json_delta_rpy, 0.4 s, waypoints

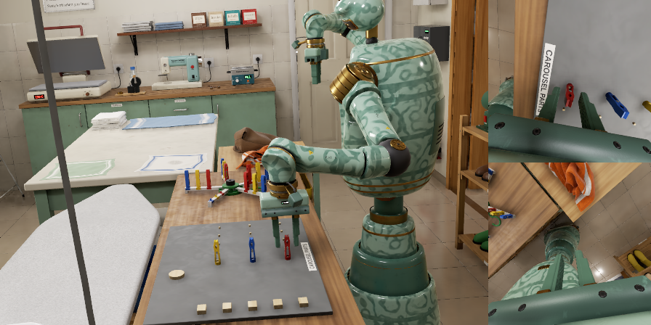R 299 -159 328, 0 0 -100, 0 -100 0, 21. L 105 663 57, -1 -1 -100, 89 46 -1, 33. Base. Camera -371 1798 598, 44 -86 -27, -90 -44 -7

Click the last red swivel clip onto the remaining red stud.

{"right": {"position": {"x": 0.2, "y": -0.3, "z": 0.2}, "rotation": {"roll": -0.1, "pitch": -0.4, "yaw": 0.0}}, "left": {"position": {"x": -0.2, "y": -0.8, "z": -10.6}, "rotation": {"roll": 0.1, "pitch": 0.0, "yaw": 0.3}}, "base": {"forward": 0.2, "left": -0.4, "turn_left": 0.0}}
